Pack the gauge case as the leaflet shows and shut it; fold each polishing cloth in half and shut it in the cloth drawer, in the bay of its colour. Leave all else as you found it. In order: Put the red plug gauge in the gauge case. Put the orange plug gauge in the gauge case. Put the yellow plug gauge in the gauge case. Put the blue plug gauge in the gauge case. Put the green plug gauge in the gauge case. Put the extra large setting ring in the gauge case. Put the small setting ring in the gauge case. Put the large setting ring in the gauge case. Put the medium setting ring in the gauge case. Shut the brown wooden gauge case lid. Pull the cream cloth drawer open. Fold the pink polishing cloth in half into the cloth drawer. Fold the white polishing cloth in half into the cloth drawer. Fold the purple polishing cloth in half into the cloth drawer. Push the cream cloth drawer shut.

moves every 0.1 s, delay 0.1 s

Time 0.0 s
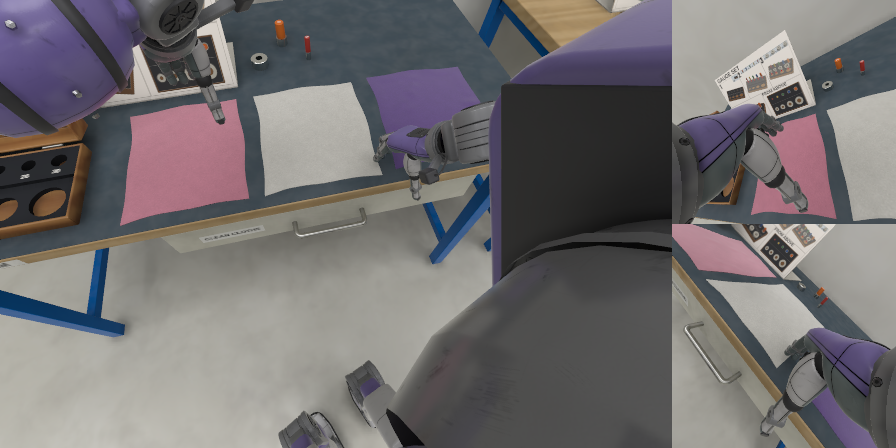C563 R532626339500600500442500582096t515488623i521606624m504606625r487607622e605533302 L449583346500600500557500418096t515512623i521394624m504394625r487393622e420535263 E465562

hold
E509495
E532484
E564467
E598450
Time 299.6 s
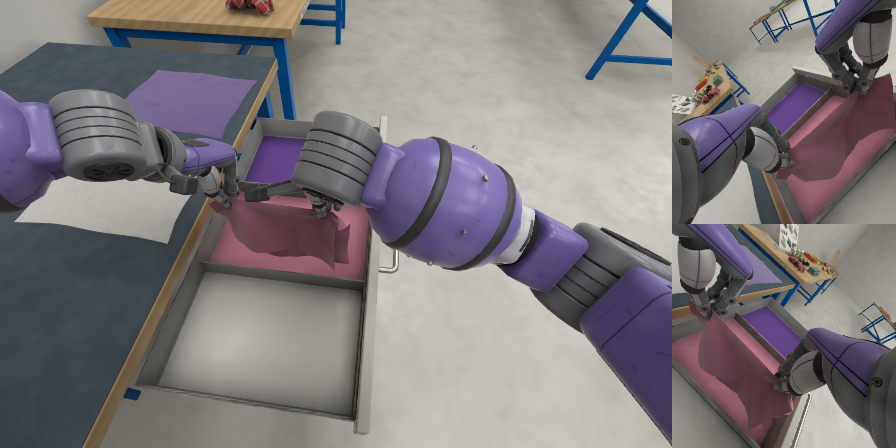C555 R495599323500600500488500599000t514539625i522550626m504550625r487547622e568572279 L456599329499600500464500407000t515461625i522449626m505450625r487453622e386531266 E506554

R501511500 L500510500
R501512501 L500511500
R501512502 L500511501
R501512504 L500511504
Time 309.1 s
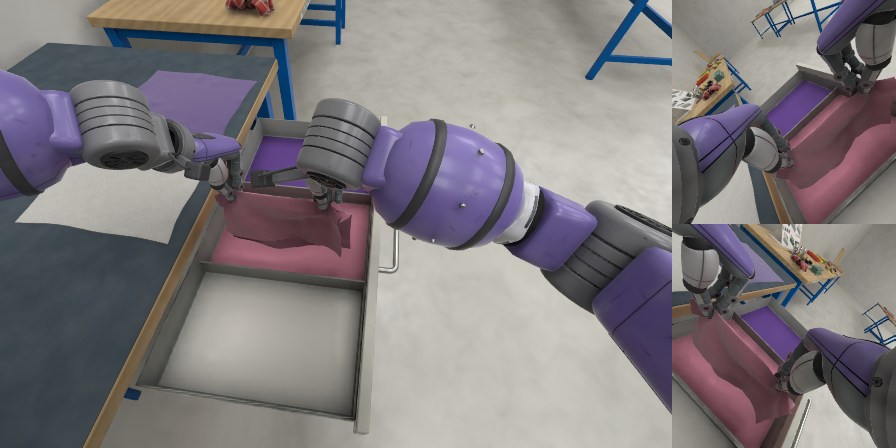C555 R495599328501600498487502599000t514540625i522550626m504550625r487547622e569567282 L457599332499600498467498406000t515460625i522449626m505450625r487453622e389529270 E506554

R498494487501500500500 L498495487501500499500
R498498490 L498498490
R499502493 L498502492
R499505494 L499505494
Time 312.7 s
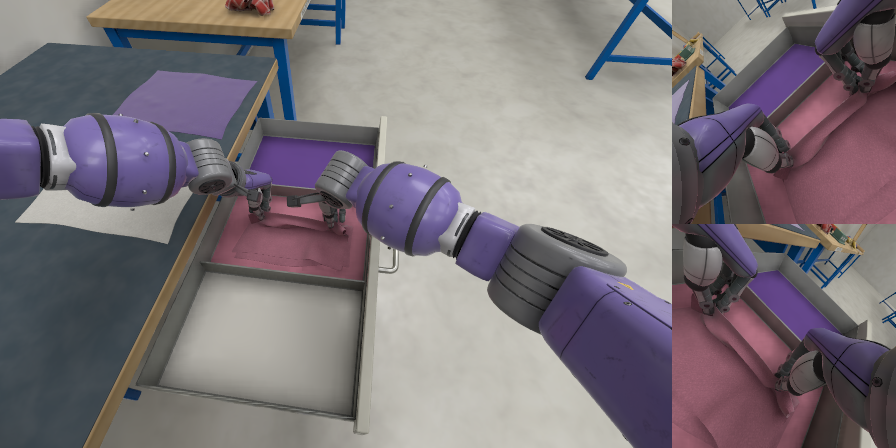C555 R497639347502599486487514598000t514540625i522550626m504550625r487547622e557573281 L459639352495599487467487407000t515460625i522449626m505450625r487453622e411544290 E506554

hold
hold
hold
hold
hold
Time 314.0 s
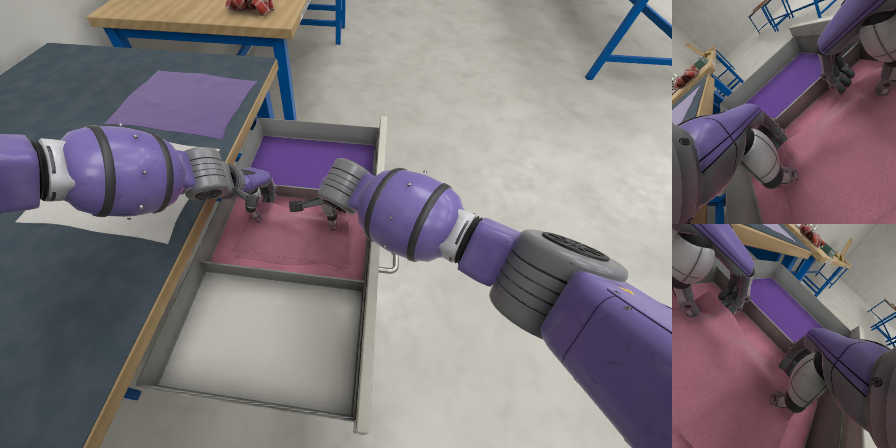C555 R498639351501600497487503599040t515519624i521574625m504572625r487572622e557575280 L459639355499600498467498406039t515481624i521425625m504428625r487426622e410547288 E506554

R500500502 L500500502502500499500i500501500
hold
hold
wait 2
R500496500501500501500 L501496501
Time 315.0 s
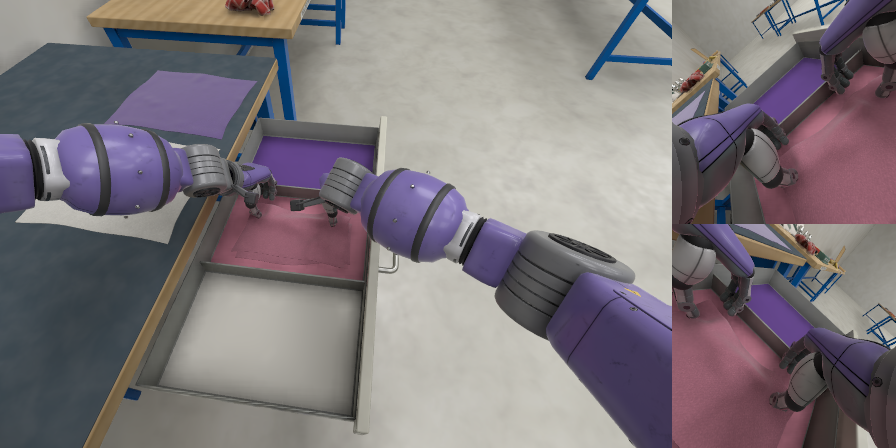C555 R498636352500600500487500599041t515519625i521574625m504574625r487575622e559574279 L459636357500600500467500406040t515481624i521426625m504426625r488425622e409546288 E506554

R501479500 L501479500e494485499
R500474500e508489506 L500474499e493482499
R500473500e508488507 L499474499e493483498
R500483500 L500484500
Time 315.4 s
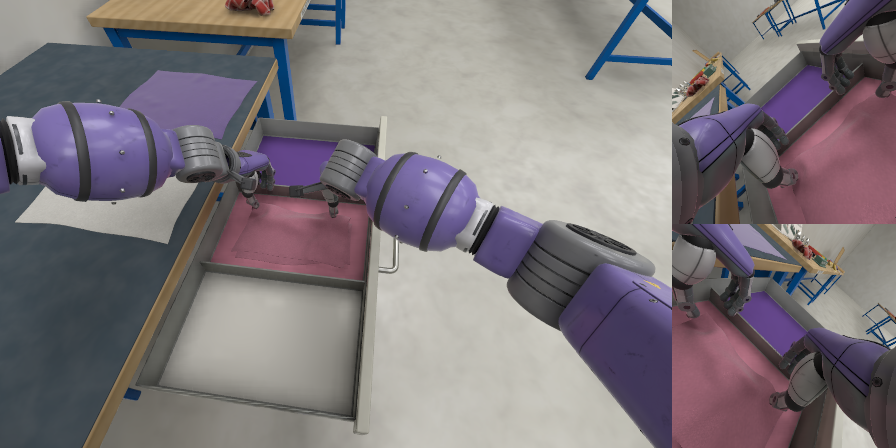C555 R498627352499600501487499599041t515519625i521574625m504574625r487575622e562571281 L460626357499600500467500406040t515481624i521426625m504426625r488425622e406540287 E506554

L500495500
R500500500
L500500500
R500499500t500498500i500502500m500503500r500503500 L500499500t500502500i500497500m500498500r500498500
R500496500 L500495500
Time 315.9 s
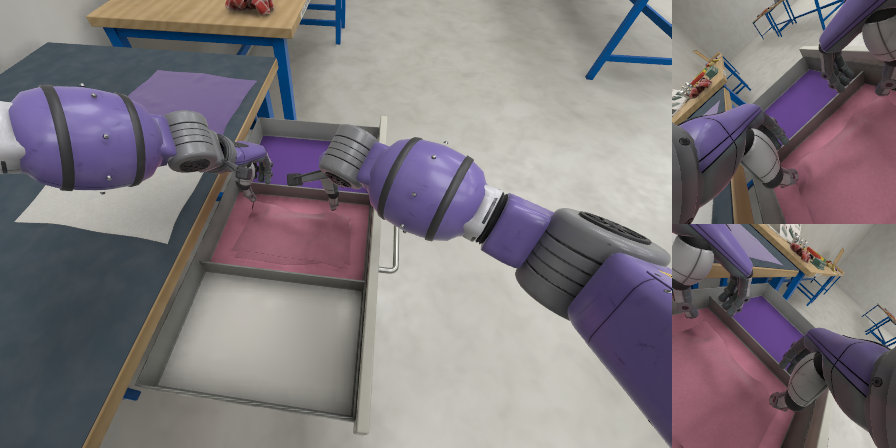C555 R499622352500600500487500599041t515519625i521574625m504574625r487575622e563569282 L459622356499600500467500406040t515481624i521426625m504426625r488425622e405537287 E506554

R500490501 L500490500i500498500
R500480501 L500482500
R501471502 L501474501
R508470505500501500500 L504470504500499500500
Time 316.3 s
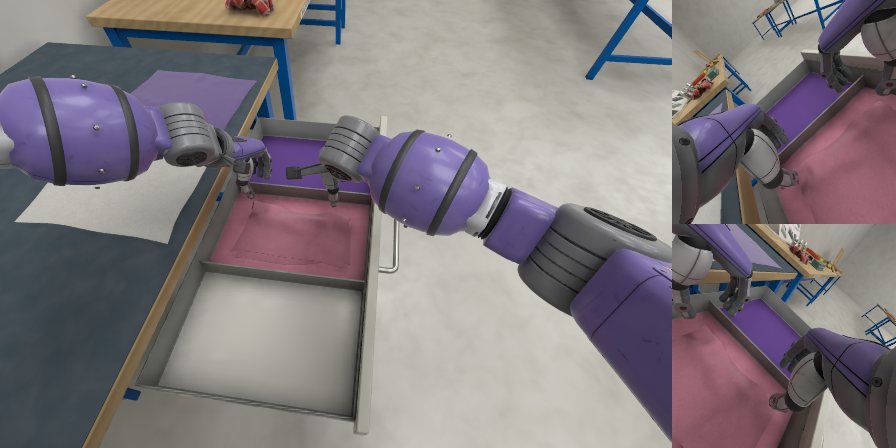C555 R499617352500600500487500599045t515517625i521576625m504577625r487577622e564568283 L459618356499600500467500406044t515483624i521423625m504424625r488423622e404535286 E506554

R516473509500502500500 L508471508500498500500
R526479516500504500500 L516477514500497500500e513488511
R534484521500506500500e514486503 L523482521500496500500e523490517
R537488523500506500500 L527486524500495500500
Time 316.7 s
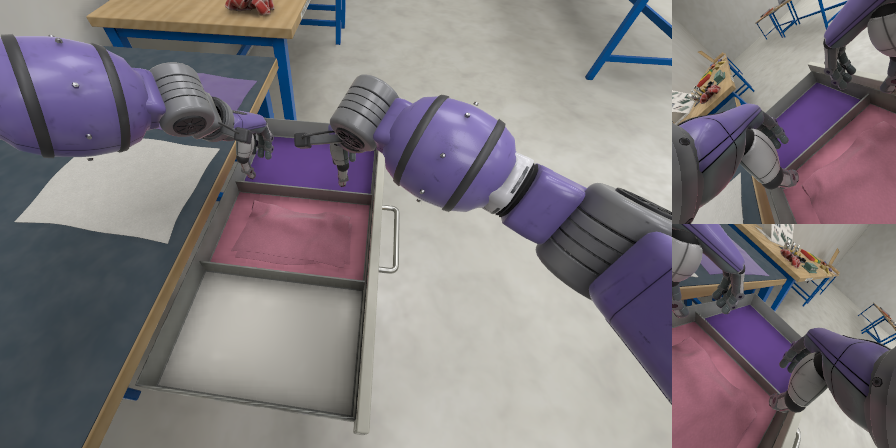C555 R505606356499600501490499599045t515517625i521576625m504577625r487577622e568563285 L463606360500600500470500405044t515483624i521423625m504424625r487423622e405530288 E506554

R537488523500506500500 L530487525500494499500
R536489522499506500500 L530489524500495500500
R538489524500507500500 L530488525500495500500
R539489524500507500500 L530488526501494500500
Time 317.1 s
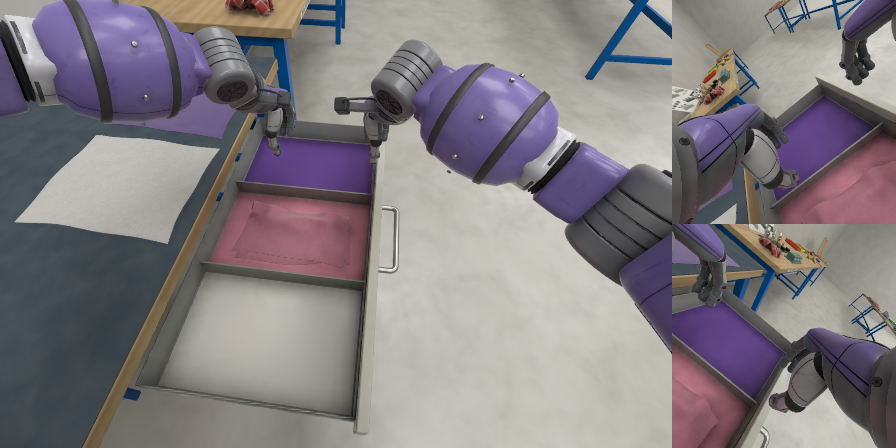C555 R521601366500600500499500600045t515517625i521576625m504577625r487577622e573558286 L475600371500600500477500403044t515483624i521423625m504424625r488423622e419529296 E506554

R538489522500506500500 L529489525501494500500
R534488520501505500500 L525489522501495500500e536498510
R531490517501505499500 L520490518501496500500e532497508
R521493512 L514493513
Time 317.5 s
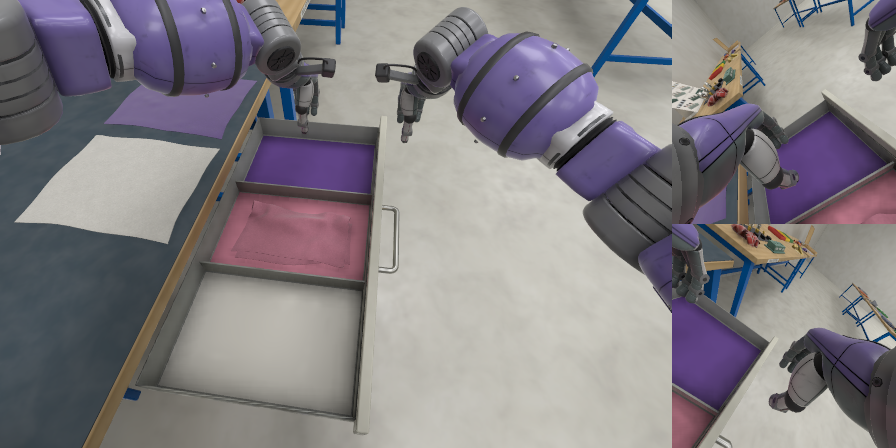C555 R537596376499600500508500600045t515517625i521576625m504577625r487577622e575553287 L487595381500600500485500401044t515483624i521423625m504424625r488423622e435529302 E506554

R512497508500502500500 L509497509500498500500
R505499504
hold
hold
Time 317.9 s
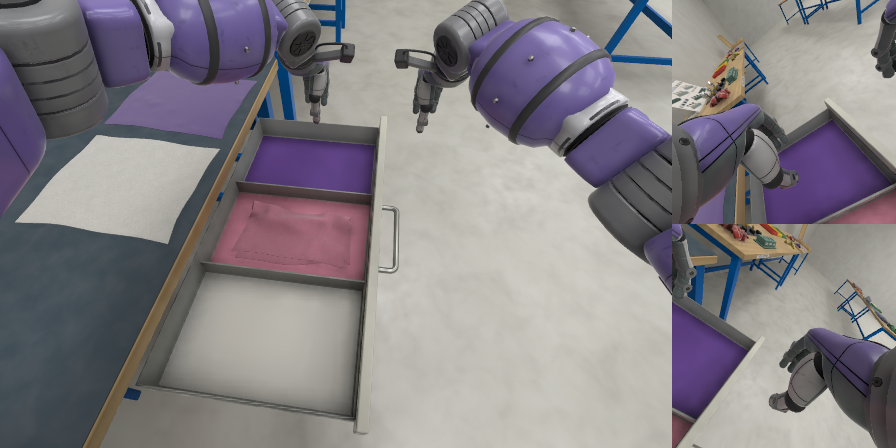C555 R543594380499600500512500599045t515517625i521576625m504577625r487577622e574551288 L492594385500600500488500401044t515483624i521423625m504424625r488423622e442529304 E506554

L500499500
hold
hold
B500499502
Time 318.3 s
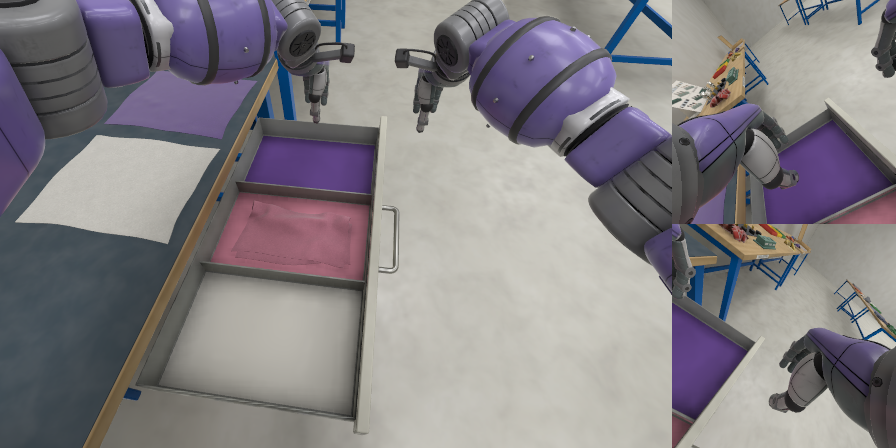C555 R543594380499600500512500599045t515517625i521576625m504577625r487577622e574551288 L492593385500600500488500401044t515483624i521423625m504424625r488423622e442529304 E506554

B499496509
B498492520
B497488530
B496483539
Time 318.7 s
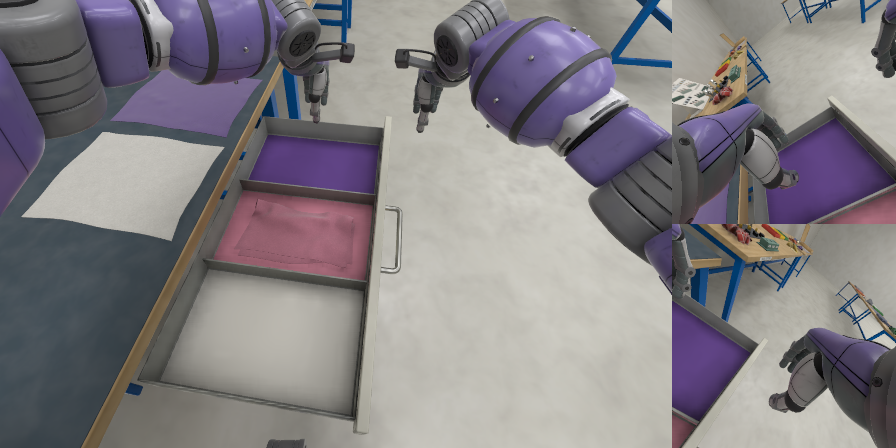C555 R543594380500600500512500599045t515517625i521576625m504577625r487577622e575551287 L492593385500600500488500401044t515483624i521423625m504424625r488423622e442529303 E506554

B495479548
B495477556
B495474564
B494471568
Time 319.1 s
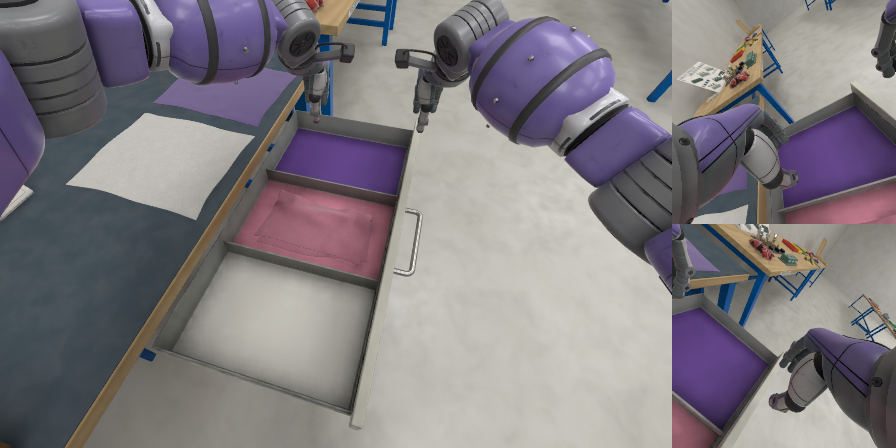C555 R543594380499600500512500599045t515517625i521576625m504577625r487577622e574551288 L492593385500600500488500401044t515483624i521423625m504424625r488423622e442529304 E506554

B494469572
L501500500 B494468578
B494467580
B493466581
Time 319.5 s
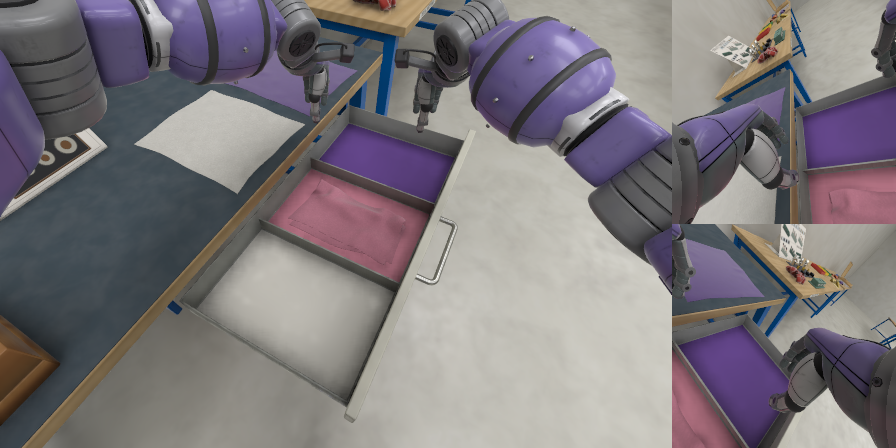C555 R543594380499600500512500599045t515517625i521576625m504577625r487577622e574551288 L492593385500600500488500401044t515483624i521423625m504424625r488423622e442529304 E506554

B493466580
B494467579
B494469573
B494471570
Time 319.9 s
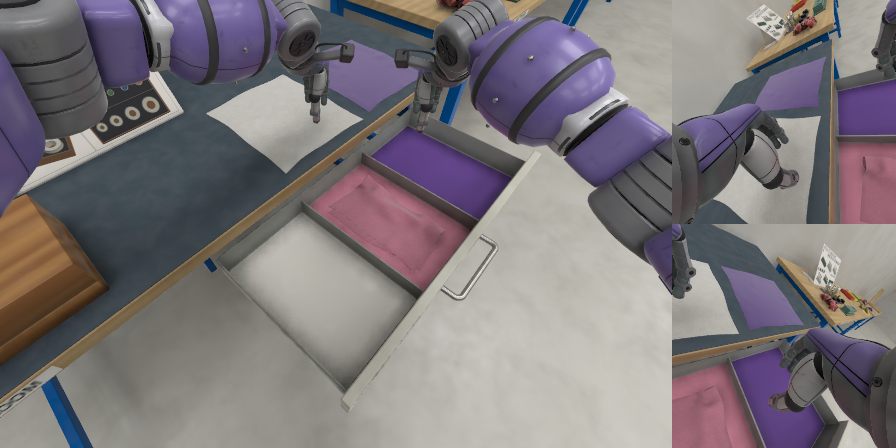C555 R543594380499600500512500599045t515517625i521576625m504577625r487577622e574551288 L492593386501600500488500401044t515483624i521423625m504424625r488423622e442529304 E506554

B495474564
B495476560
B495479550
B496482542
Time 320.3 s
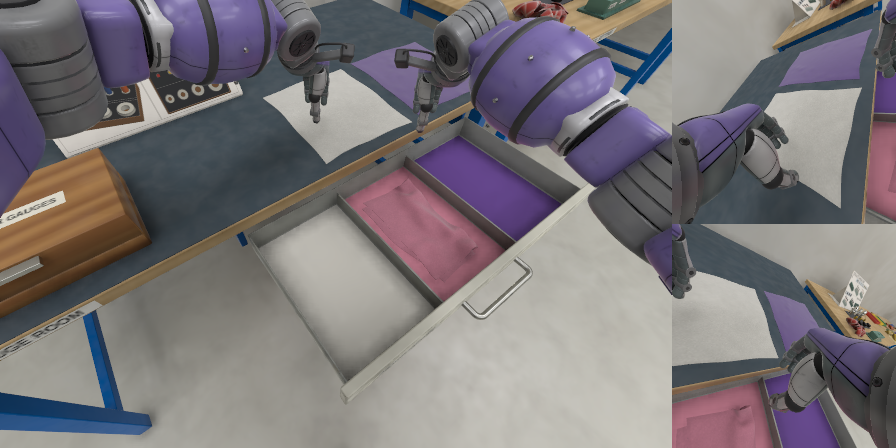C555 R543594380500600500512500599045t515517625i521576625m504577625r487577622e574551288 L492593385501600500488500401044t515483624i521423625m504424625r488423622e442529304 E506554

B497486533
B498491523
B499495513
hold
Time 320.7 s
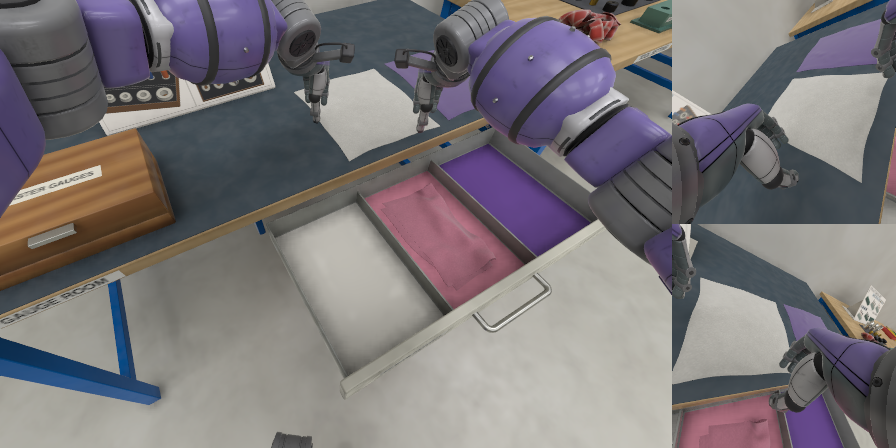C555 R543594380500600500512500599045t515517625i521576625m504577625r487577622e574551288 L492593385500600500488500401044t515483624i521423625m504424625r488423622e442529304 E506554

B500498501
B501495503
B503491506
B504488509
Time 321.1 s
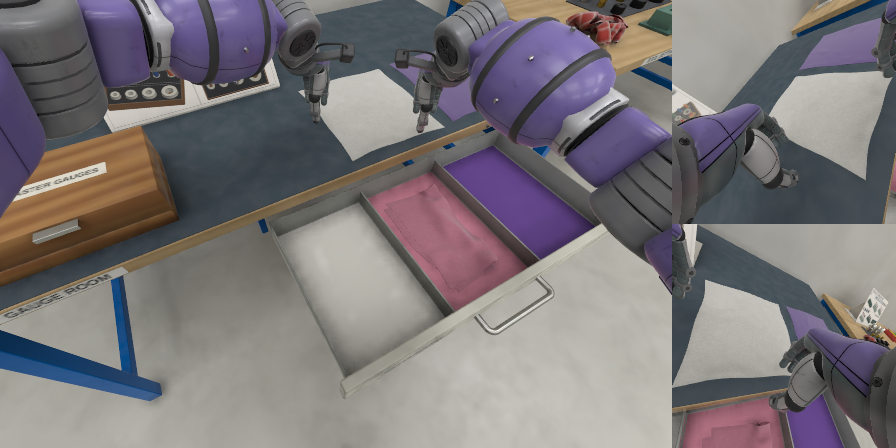C555 R543594380500600500512500599045t515517625i521576625m504577625r487577622e575551288 L492593385501600500488500401044t515483624i521423625m504424625r488423622e443529304 E506554

B504486511
B505483512
B506481513
B507478516
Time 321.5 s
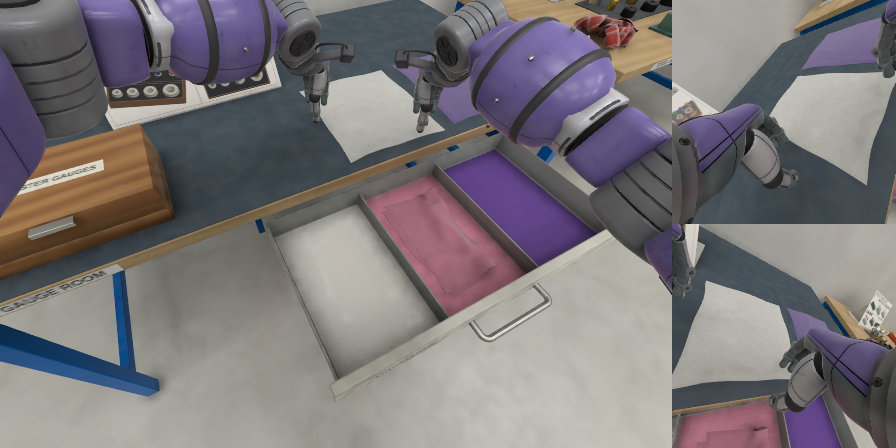C555 R543594380500600500512500599045t515517625i521576625m504577625r487577622e575551288 L492593385501600500488500401044t515483624i521423625m504424625r488423622e442529304 E506554

B508476518
B509474519
B509472520
B510470522
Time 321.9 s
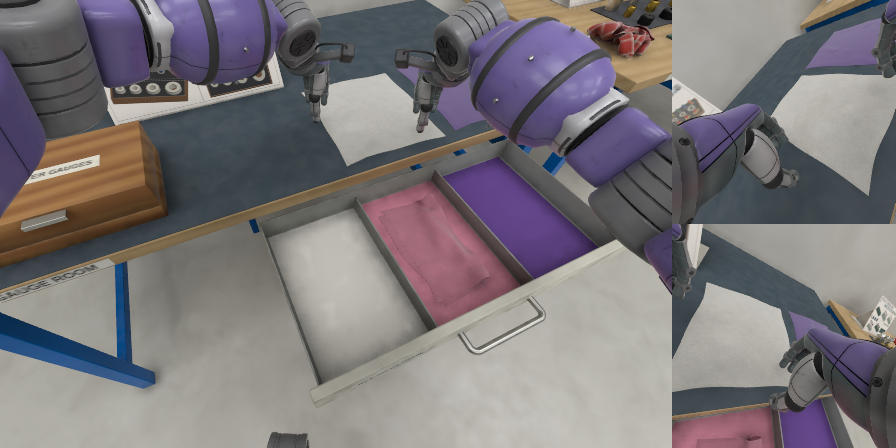C555 R543594380500600500512500599045t515517625i521576625m504577625r487577622e574551288 L492593385500600500488500401044t515483624i521423625m504424625r488423622e442529304 E506554

B511468524
B511467524
B511465525
B512463527
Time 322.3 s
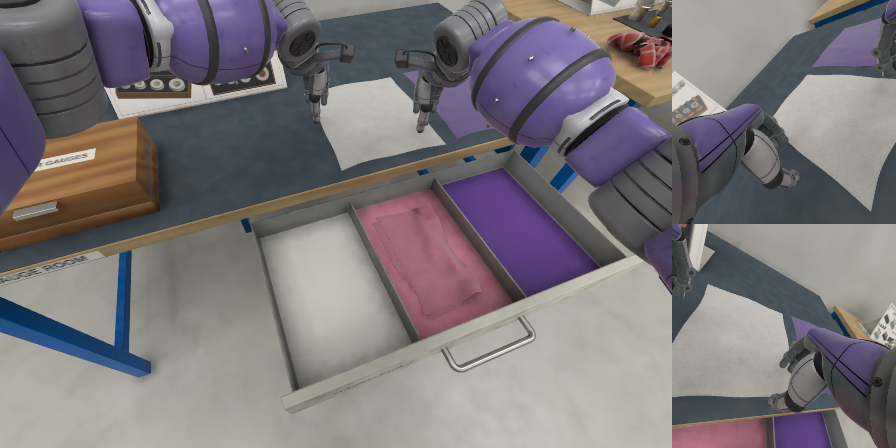C555 R543594380500600500512500599045t515517625i521576625m504577625r487577622e574551288 L492593385500600500488500401044t515483624i521423625m504424625r488423622e442529304 E506554

B513463528
B513463528
B513461529
B513460529
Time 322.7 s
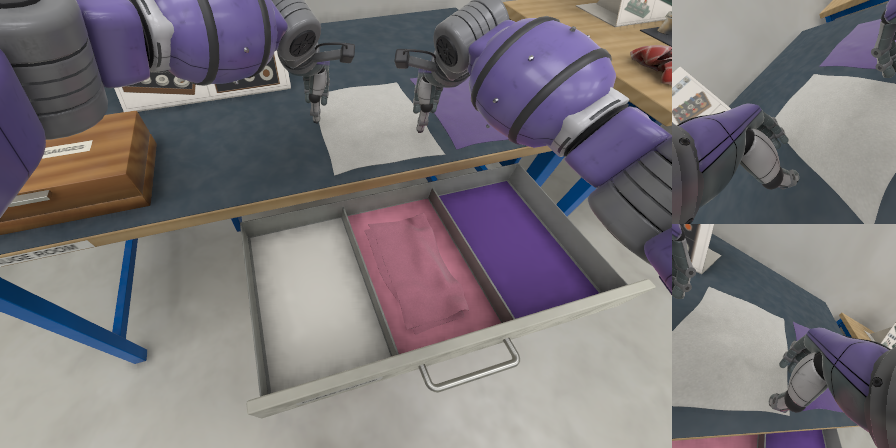C555 R543594380500600500512500599045t515517625i521576625m504577625r487577622e574551288 L492593385500600500488500401044t515483624i521423625m504424625r488423622e442529304 E506554

B513460529
B513461528
B514460529
B514460529
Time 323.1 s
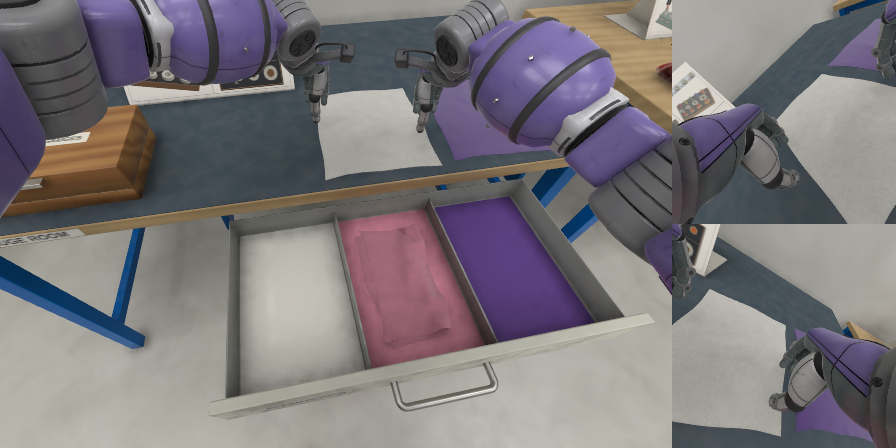C555 R543594380499600500512500599045t515517625i521576625m504577625r487577622e574551288 L492593385500600500488500401044t515483624i521423625m504424625r488423622e442529304 E506554

B513462528
B512463527
B512464527
B512464526
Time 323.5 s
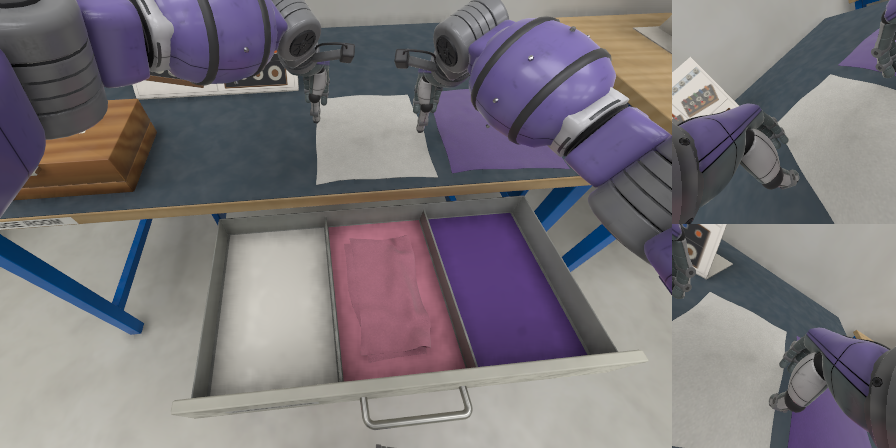C555 R543594380499600500512500599045t515517625i521576625m504577625r487577622e574551288 L492593385500600500488500401044t515483624i521423625m504424625r488423622e442529304 E506554

B511465525
B510468523
B510470522
B510472521
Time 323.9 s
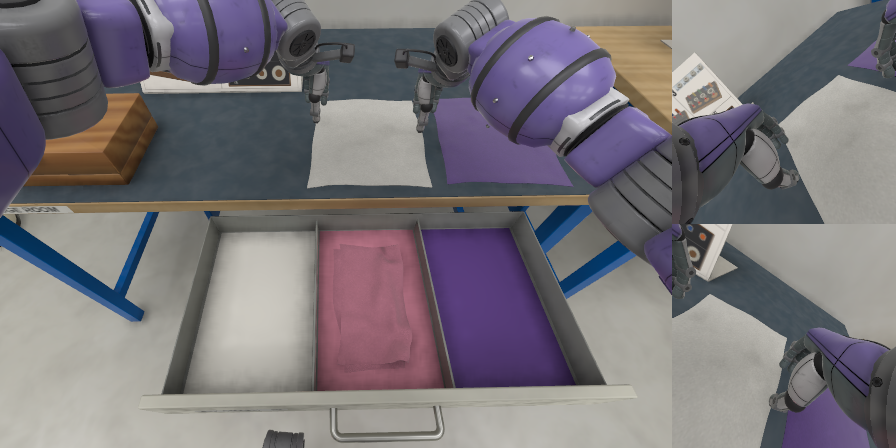C555 R543594380499600500512500599045t515517625i521576625m504577625r487577622e574551288 L492593385500600500488500401044t515483624i521423625m504424625r488423622e442529303 E506554

B509474519
B508476518
B507478517
B506481514
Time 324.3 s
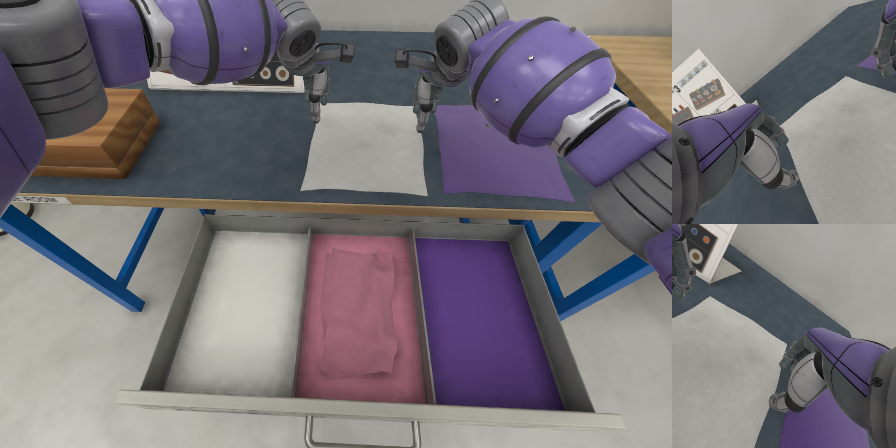C555 R543594380499600500512500599045t515517625i521576625m504577625r487577622e574551288 L492593385500600500488500401044t515483624i521423625m504424625r488423622e442529303 E506554

B505483512
B504485510
B504488508
B503492506
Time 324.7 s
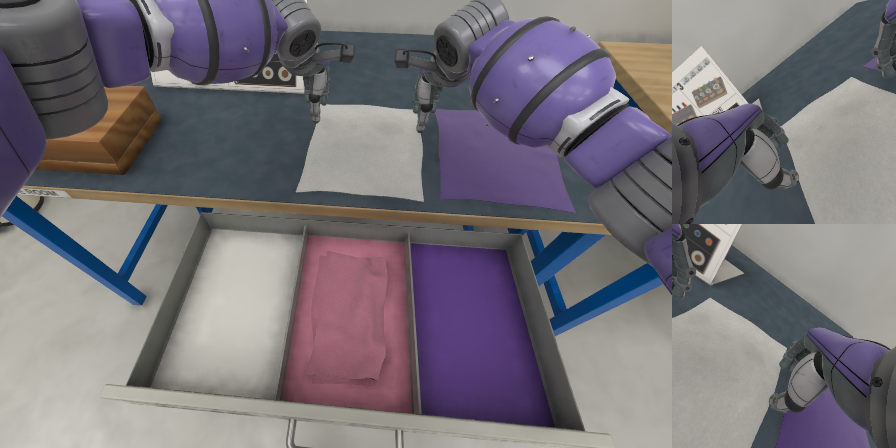C555 R543594380499600500512500599045t515517625i521576625m504577625r487577622e574551288 L492593385500600500488500401044t515483624i521423625m504424625r488423622e442529303 E506554

B502495504
B501497502
hold
hold
